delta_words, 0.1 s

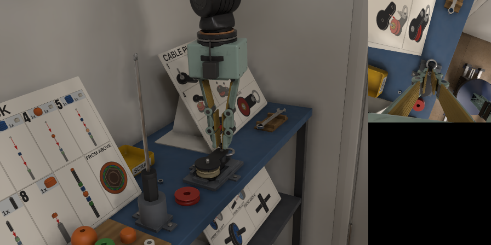R 64 416 900, 1 100 0, 92 -1 -39, 12. Camera 495, -3 38 92, 100 7 0

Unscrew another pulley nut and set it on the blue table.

R right 2 up 3 away 3 cw 1 close 12
